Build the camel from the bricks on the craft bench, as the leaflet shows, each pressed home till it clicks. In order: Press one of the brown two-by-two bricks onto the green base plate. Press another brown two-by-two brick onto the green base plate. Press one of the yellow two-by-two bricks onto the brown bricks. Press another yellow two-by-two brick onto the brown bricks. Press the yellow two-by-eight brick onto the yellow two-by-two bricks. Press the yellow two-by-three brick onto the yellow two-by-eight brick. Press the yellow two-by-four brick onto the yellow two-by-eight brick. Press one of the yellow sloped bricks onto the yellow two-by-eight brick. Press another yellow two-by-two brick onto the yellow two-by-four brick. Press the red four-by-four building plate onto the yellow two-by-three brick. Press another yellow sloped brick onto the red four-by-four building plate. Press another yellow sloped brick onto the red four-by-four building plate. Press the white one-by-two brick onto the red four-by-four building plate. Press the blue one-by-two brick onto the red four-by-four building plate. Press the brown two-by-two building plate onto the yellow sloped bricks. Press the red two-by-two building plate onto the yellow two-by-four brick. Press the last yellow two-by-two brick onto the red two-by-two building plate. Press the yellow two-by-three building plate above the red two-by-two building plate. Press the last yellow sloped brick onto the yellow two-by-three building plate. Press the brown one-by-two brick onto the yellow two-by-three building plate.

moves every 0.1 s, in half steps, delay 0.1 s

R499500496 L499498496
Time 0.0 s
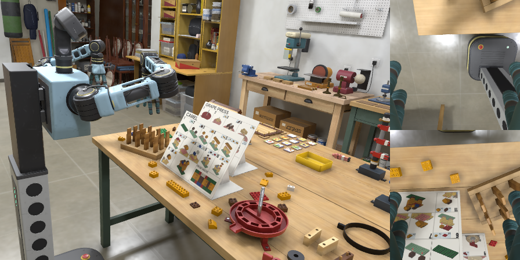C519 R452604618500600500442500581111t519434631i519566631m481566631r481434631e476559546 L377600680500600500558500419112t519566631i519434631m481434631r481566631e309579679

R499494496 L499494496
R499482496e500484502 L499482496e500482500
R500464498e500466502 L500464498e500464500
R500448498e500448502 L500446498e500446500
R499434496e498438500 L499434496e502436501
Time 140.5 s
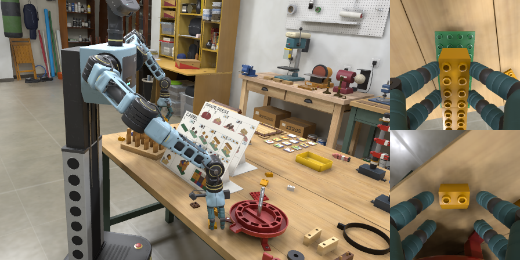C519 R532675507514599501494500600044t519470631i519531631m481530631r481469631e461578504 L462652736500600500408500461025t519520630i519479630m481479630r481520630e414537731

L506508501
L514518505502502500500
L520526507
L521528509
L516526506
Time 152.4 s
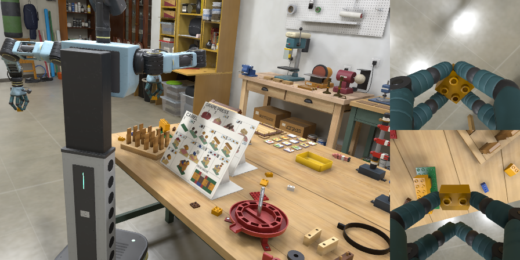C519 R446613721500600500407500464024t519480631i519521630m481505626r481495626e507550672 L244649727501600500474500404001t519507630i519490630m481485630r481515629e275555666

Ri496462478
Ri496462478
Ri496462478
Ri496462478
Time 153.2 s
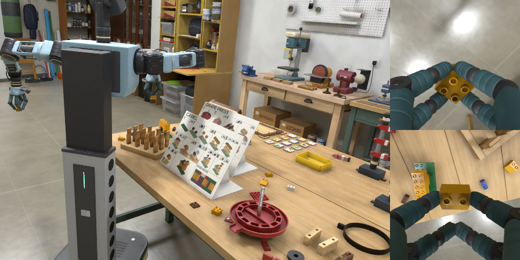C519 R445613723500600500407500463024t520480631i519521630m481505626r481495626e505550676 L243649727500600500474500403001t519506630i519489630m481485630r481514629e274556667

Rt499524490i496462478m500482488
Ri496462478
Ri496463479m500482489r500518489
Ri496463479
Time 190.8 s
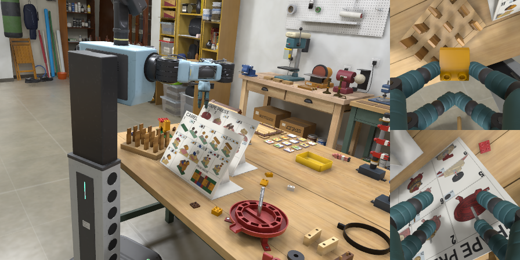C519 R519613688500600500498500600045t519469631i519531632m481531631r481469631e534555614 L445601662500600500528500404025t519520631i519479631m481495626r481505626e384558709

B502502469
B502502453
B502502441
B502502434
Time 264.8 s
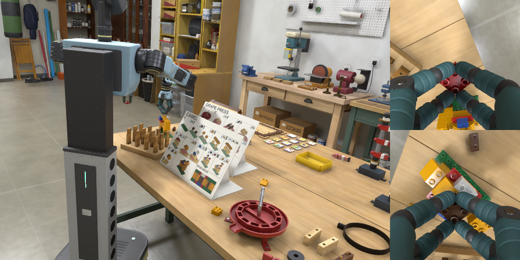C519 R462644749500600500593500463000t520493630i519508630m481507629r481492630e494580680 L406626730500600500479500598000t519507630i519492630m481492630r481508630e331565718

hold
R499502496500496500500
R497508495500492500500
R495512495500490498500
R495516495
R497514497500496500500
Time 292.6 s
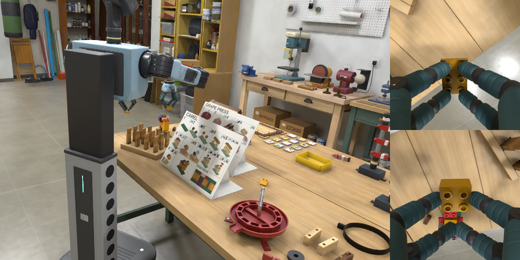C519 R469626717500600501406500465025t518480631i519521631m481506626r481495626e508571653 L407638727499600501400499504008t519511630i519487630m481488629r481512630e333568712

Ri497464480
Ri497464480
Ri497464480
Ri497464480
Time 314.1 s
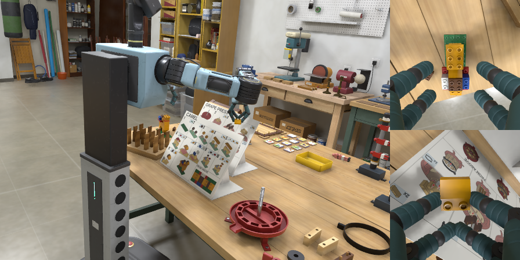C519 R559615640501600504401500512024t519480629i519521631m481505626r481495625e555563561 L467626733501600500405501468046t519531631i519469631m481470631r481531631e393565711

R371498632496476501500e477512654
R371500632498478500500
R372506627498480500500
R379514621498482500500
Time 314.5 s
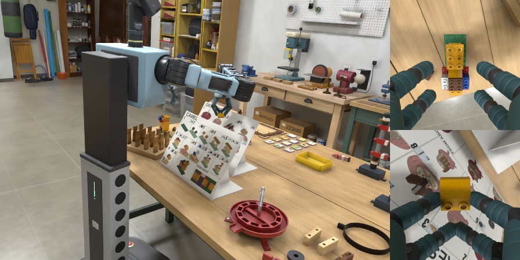C519 R539615662500600501400500498024t519480629i519521631m481505626r481495625e552566586 L467626733501600500405501468046t519531631i519469631m481470631r481531631e393564711

R395532603
R418548579
R450556549502498500500
R473552525
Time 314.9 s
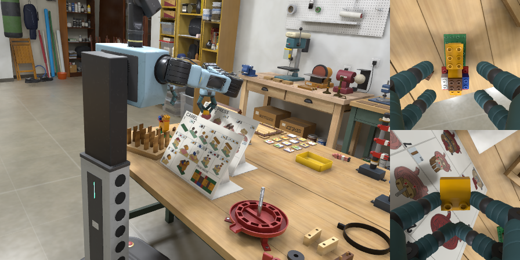C519 R521619680500600499400500490024t519480629i519521631m481505626r481495625e542568606 L466626733501600500405501468046t519531631i519469631m481470631r481531631e393564711

R492536508 L501498496500500502500
hold
hold
hold
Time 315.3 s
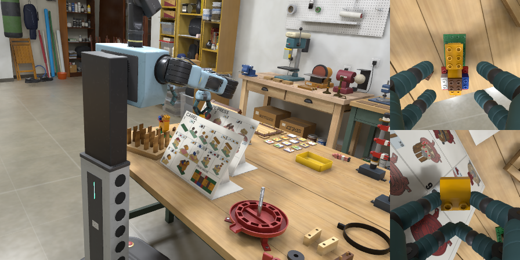C519 R518625684500600499401500490024t519480629i519521631m481505626r481495625e539571610 L466626733500600500405500468046t519531631i519469631m481470631r481531631e393564711

hold
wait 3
R500500492 L501498496
R500500490
L501498494
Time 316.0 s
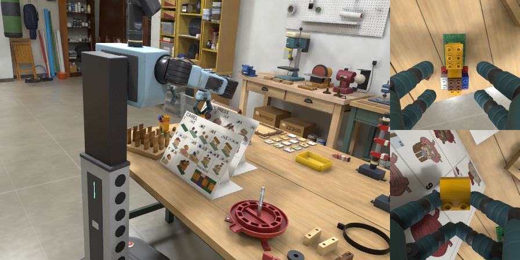C519 R518626683500600500401500490024t519480629i519521631m481505626r481495625e539571609 L466626733500600500405500468046t519531631i519469631m481470631r481531631e393564711

L501498496
hold
hold
B499501504
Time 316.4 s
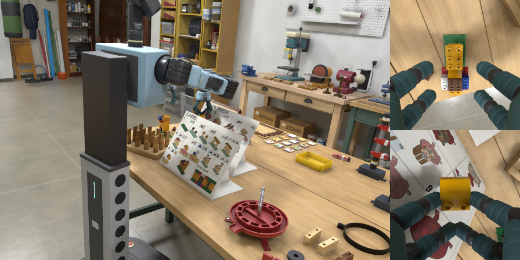C519 R518626683500600500401500490024t519480629i519521631m481505626r481495625e540571609 L467626733500600500405500468046t519531631i519469631m481470631r481531631e393564711

B495504518
B489509536
B485512549
B484513551
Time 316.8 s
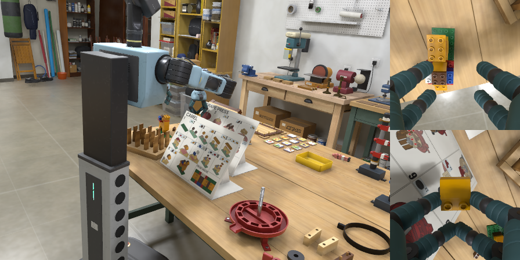C519 R509626688499600500402499483024t519480629i519521631m481505626r481495625e536571614 L454626734499600500408499461046t519531631i519469631m481470631r481531631e384564708

B487511544
B492507527
Rt500527488i500457473m500476483r500524484 B499505511
B505512505
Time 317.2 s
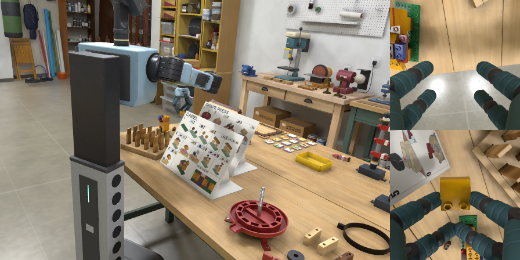C519 R489625694501600500404501472024t519480629i519521631m481505626r481495625e525571626 L429626734501600500413501451046t519531631i519469631m481470631r481531631e363564700

B512526510
B516539516
B518545519
B516543519
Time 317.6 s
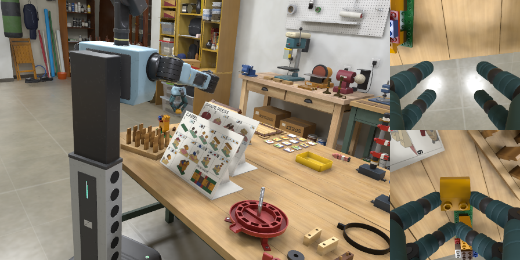C519 R480626707499600500405499469024t519480630i519521631m481505626r481495626e517571637 L419625745499600500414500448046t519531631i519469631m481470631r481531631e354564706

B513535515
B508520509
hold
hold
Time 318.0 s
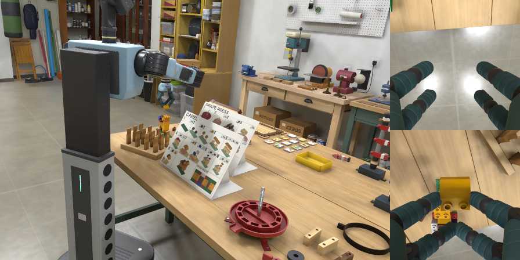C519 R464626721501600499406500465024t519480630i519521631m481505626r481495626e505571653 L402626756501600500417500445046t519531631i519469631m481470631r481531631e338564715

hold
hold
hold
hold
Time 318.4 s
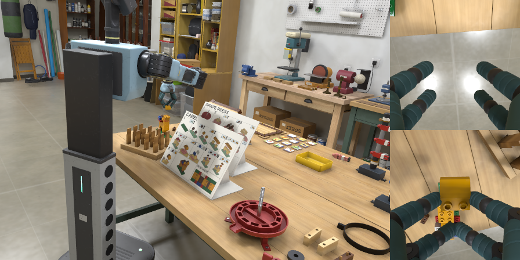C519 R467626719500600500406500465024t519480630i519521631m481505626r481495626e505571653 L404625754500600500417500445046t519531631i519469631m481470631r481531631e338564715

hold
hold
hold
hold
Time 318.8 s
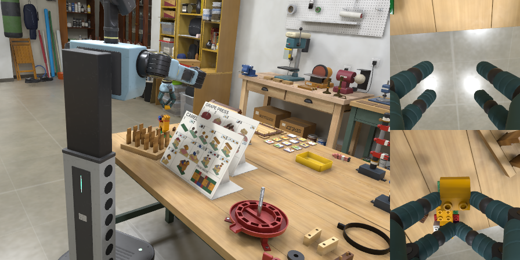C519 R466626719500600500406500465024t519480630i519521631m481505626r481495626e505571653 L404626755500600500416500445046t519531631i519469631m481470631r481531631e338564715

hold
R499490502
R496486509502500500500
R489494529507500502500
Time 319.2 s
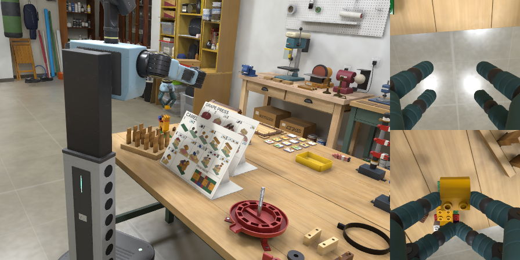C519 R466625720500600500406500465024t519480630i519521631m481505626r481495626e505571653 L403626755500600500416500445046t519531631i519469631m481470631r481531631e338564715

R482514554514500505500
R477540567520500507500
R475558568522500507500
R483558549518500506500
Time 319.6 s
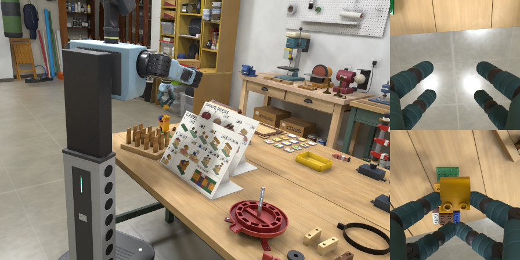C519 R463628728497600506406500465024t519480630i519521631m481505626r481495626e501571656 L404626755500600500416500445046t519531631i519469631m481470631r481531631e338564715

R490546529
R498528511
R500514500504500501500
hold
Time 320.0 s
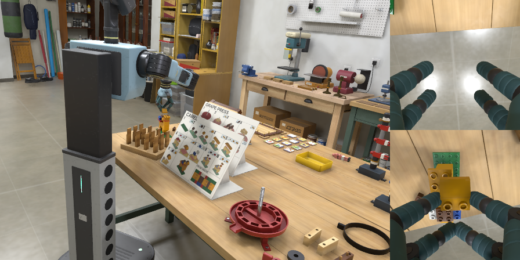C519 R461635734495599512406500465024t519480630i519521631m481505626r481495626e497575658 L404626755500600500416500445046t519531631i519469631m481470631r481531631e338564715

hold
hold
R509500502500502500500
R515502505
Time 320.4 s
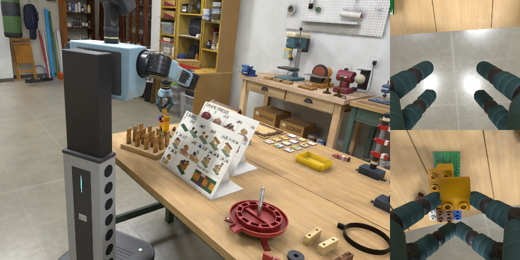C519 R461636734495599513406500465024t519480630i519521631m481505626r481495626e497575657 L404626755500600500416500445046t519531631i519469631m481470631r481531631e338564715

R522502507498504500500
R524502507
R520508506
R511514502500502500500
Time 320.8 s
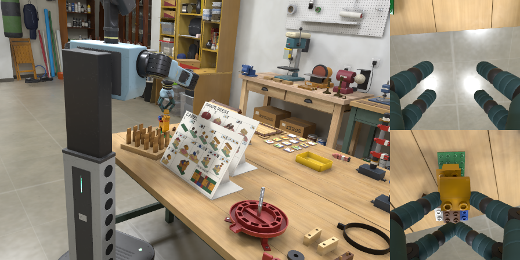C519 R464636735495599512406499467024t519480630i519521631m481505626r481495626e497575657 L404626755500600500416500445046t519531631i519469631m481470631r481531631e338564715

R504518499
R501518498
R501516496
R501512496
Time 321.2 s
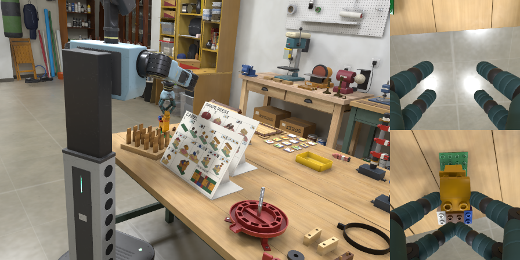C519 R465639736495599512405499468024t519480630i519521631m481505626r481495626e496576658 L404626755500600500416500445046t519531631i519469631m481470631r481531631e338564715

R501508496
R501506498
R500508498
R500512498
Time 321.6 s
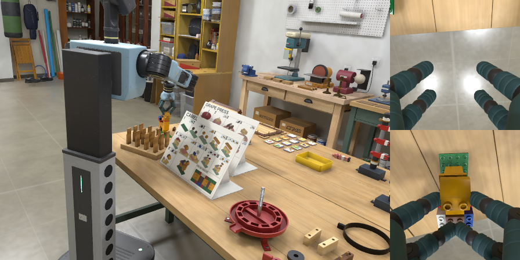C519 R465641736495599512405499468024t519480630i519521631m481505626r481495626e495577657 L403626755500600500416500445046t519531631i519469631m481470631r481531631e338564715

R499518496
R500522498
R501524498
Rt500528487i500459475
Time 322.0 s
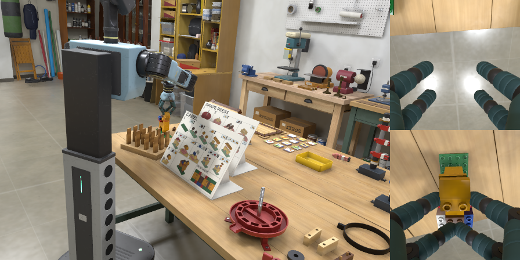C519 R465641735495599512405500468024t519480630i519520630m481505626r481495626e495577658 L403625754500600500416500445046t519531631i519469631m481470631r481531631e338564715

R501522498
hold
hold
R500508498
R500496498
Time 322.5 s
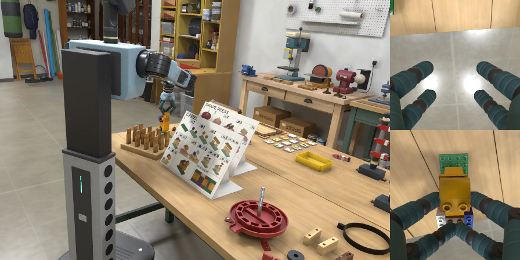C519 R465641735496599511405500467024t519480630i519520630m481505626r481495626e494577658 L403626755500600500416500445046t519531631i519469631m481470631r481531631e338565715

R500488498
R500482498502500500500
hold
hold
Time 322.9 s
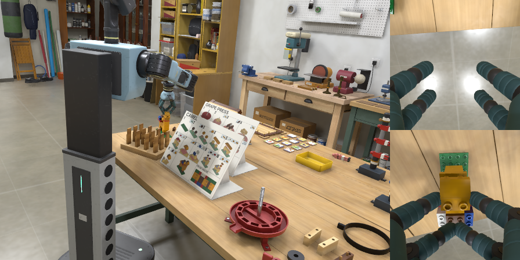C519 R465640736496599512405500468024t519480630i519521631m481505626r481495626e495577658 L404626755500600500416500445046t519531631i519469631m481470631r481531631e338565715

hold
R501496496
hold
hold
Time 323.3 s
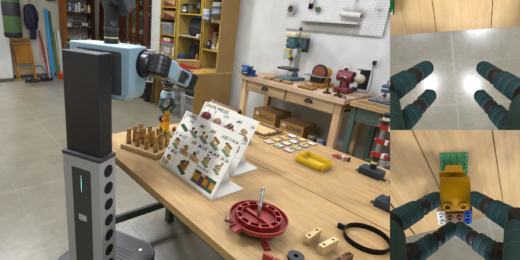C519 R465639736496599512405500467024t519480630i519521631m481505626r481495626e495576658 L403626755500600500416500445046t519531631i519469631m481470631r481531631e338564715

R503502497500498502500
R505504497501496504500
R505506497
R505506497
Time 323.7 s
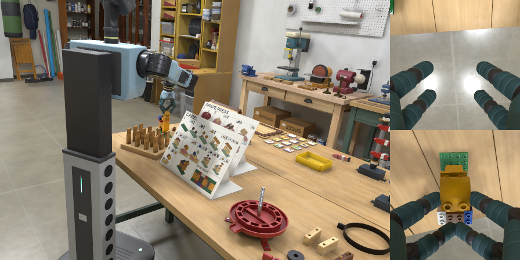C519 R465639736495599512406499466024t519480630i519521631m481505626r481495626e496576657 L403626755500600500416500445046t519531631i519469631m481470631r481531631e338564715

R503506497
R501506498
R499506496
R499506496
